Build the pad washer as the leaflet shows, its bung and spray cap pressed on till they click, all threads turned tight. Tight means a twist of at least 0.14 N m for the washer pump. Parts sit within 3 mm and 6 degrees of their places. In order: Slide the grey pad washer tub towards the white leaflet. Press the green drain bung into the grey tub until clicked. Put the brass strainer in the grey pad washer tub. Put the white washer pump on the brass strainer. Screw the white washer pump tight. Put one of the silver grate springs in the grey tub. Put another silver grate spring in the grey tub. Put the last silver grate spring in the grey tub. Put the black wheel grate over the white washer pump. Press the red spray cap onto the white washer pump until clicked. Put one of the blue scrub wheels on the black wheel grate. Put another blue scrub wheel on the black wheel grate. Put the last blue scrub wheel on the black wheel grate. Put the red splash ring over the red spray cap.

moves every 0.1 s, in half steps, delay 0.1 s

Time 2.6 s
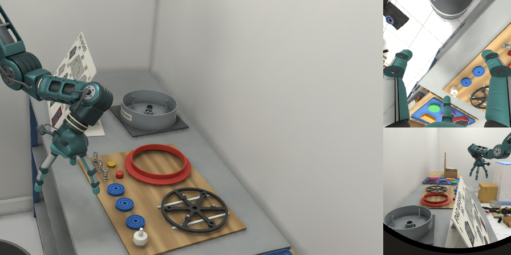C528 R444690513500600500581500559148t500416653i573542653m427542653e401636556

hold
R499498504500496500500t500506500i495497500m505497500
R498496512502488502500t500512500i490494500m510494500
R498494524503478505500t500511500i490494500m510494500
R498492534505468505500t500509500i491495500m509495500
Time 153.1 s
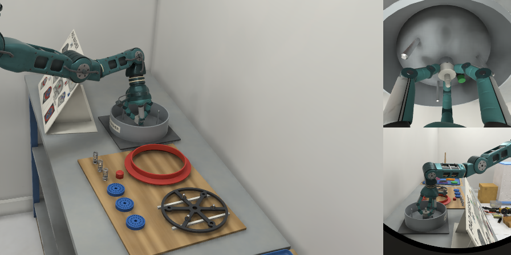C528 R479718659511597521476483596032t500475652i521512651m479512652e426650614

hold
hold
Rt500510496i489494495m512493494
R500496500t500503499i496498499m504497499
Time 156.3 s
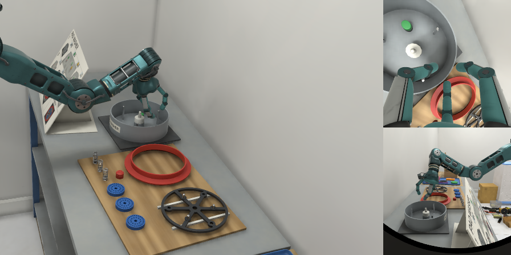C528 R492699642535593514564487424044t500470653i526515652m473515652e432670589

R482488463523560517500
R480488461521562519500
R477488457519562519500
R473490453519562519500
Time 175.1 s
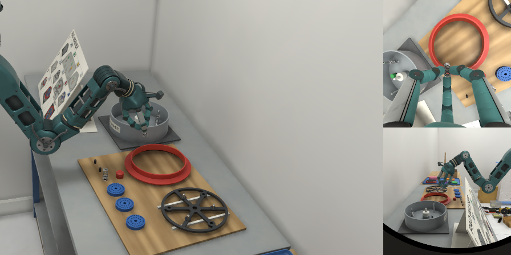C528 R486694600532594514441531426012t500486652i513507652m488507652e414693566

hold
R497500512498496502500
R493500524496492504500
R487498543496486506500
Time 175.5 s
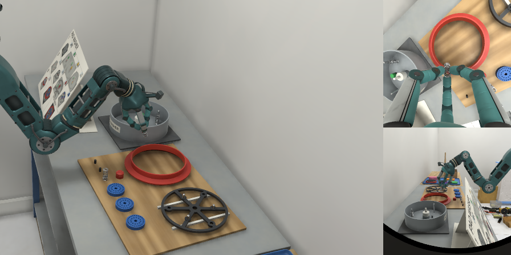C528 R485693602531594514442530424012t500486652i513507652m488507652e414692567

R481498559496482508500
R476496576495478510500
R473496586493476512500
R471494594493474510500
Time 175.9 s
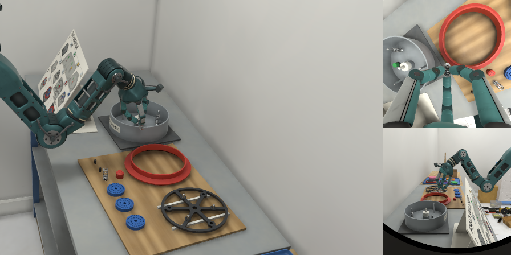C528 R480693616522597514452523415012t500486652i513507652m488507652e418688575

R472494596493474510500
R470496596493472510500m510494494
R470496596493472510500
R471494594491474511500t500508496i490495495m511493494
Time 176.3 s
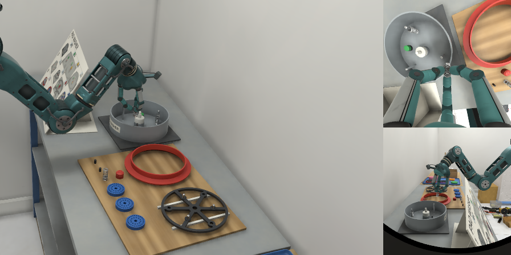C528 R473692637512599511469514406012t500486652i513507652m488507652e422681588

R471494594490474509500t500509496i489494494m512493493
R469500594490472509500t500510495i487493493m513492492
R471506590490474509500i487493493
R477516578492478506500i487493493
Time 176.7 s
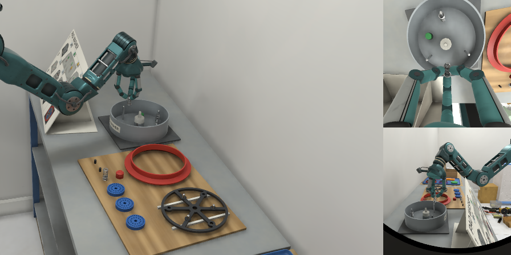C528 R467692658503600504489504401011t500486652i513507652m488507652e423670602

R481524559496484504500i487493493
R490526537498490502500
R495522516
R498514506500498500500t500508496i489495494m511493494
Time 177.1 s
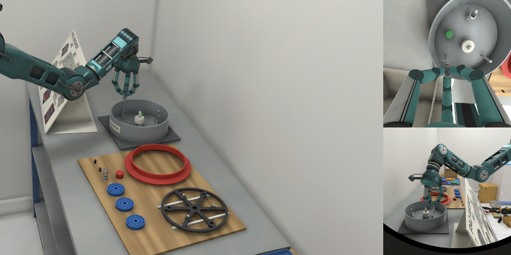C528 R463697669500600499499499400011t500486652i513507652m488507652e422665607

Rt500506497i491496495m509494495
R500500500
Ri491496496
Ri491496496
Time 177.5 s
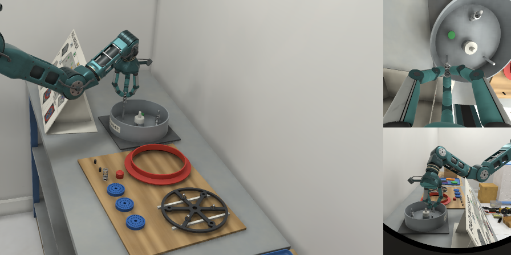C528 R463698670500600499500499400012t500486652i513507652m488507652e422665607

R500502500502506498500
R498506500502510498500
R498510500500514500500
R498512500500514500500
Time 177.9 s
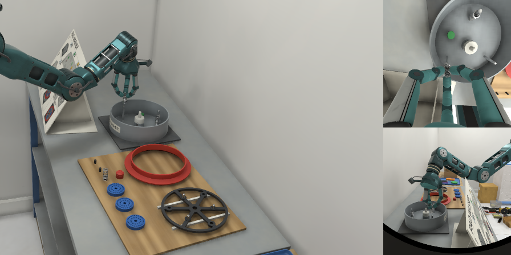C528 R463699670500600500495500400012t500486652i513507652m488507652e421667606

R498516500
R500516498500504500500
R500514498
R500516500
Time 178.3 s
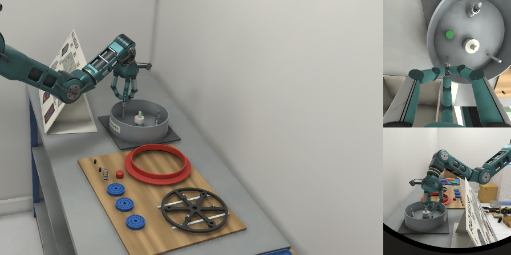C528 R462703669500600500489500401012t500486652i513507652m488507652e420669605

R500524500
R500530500502500502500
R502524500504500506500
R504516498507500510500
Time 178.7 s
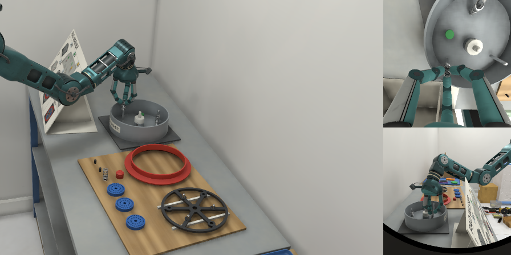C528 R462708670499600501489501401012t500486652i513507652m488507652e420671604

R502512498509500512500
R502514498509500514500
R502514500509500514500
R502514500509500512500
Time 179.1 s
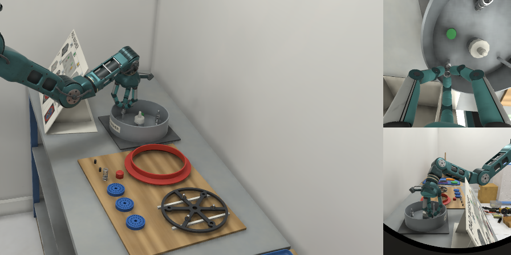C528 R463711669490599507488506401012t500486652i513507652m488507652e422671602

R502514500507500512500
R502516500507500512500
R500520500
R500524498
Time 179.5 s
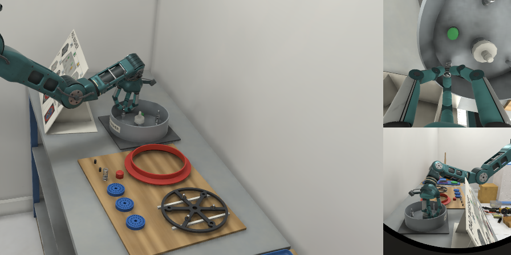C528 R463714669482598512488510401012t500486652i513507652m488507652e424670600

R500516500
hold
hold
R500498500t500505498i493497497m508496496
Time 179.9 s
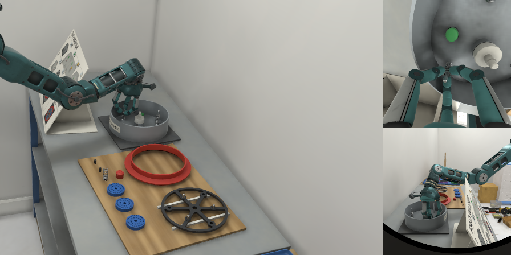C528 R463717669482598512488510401012t500486652i513507652m488507652e424671600

Rt500502499i498499499m503499499
R500496502t500499500i501500500m499500500
R500494502t500499500i501501500m499501500
R500484500t500498500i502501500m499501500
R500468498t500498500i502501500m498501500
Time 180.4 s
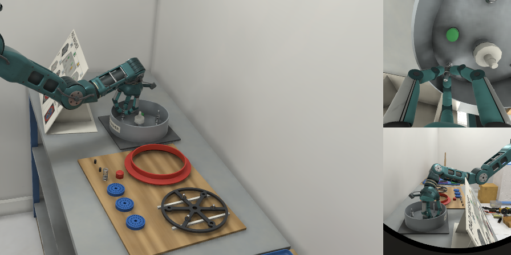C528 R463716670482598512488510401015t500484652i514508652m486508653e424670600

R500450498t500496500i503502500m497502500
R500436494m496502500
R498432472498506500500t500497500i502501500
R499436444498512498500i502501500
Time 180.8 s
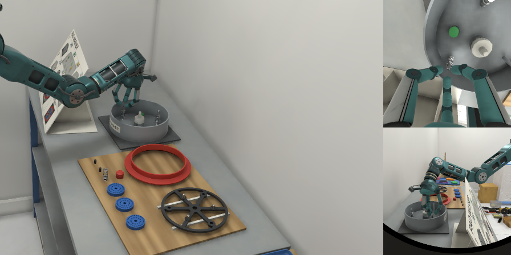C528 R463704668482598513487510401022t500480652i517510652m483510653e425670600

R497452418496516496500
R496470400496520496500
R496488392494524496500
R498504390494526496500
